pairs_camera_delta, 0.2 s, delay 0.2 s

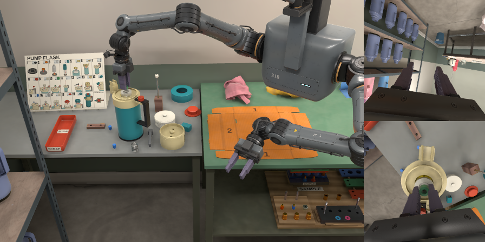R -257 -162 1764, 2 82 57, 39 -53 75, 22. L 193 182 1402, -56 74 -36, 78 34 -52, 49. Base. Camera 1876, -3 -82 -57

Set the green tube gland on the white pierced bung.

R: position x=+0 y=+3 z=+0 rotation rx=-0.1 ry=+0.0 rz=+0.1 grip=-3 | L: position x=+0 y=+0 z=+0
